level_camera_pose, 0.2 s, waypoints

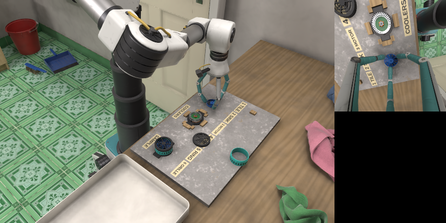R 168 750 841, 0 100 0, -8 0 100, 41, tips 0 -24 199, 24 14 199, -24 14 200. Base. Camera 782, 0 69 73, 100 1 0
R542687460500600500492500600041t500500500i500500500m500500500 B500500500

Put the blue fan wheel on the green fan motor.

R541680459500600500492500600026t500502500i496498499m503498500
